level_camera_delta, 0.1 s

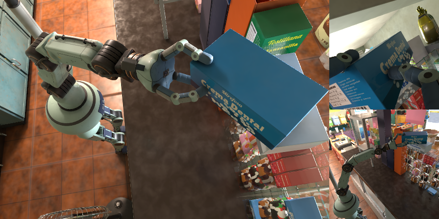R 37 396 207, 85 -29 -45, -2 82 -57, 59, tips 0 -47 146, 6 11 142, -42 30 146. Camera 2121, -9 93 36, 100 10 0

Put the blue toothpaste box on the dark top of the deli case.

R462498519501500501485t499510499i496498498m523478494
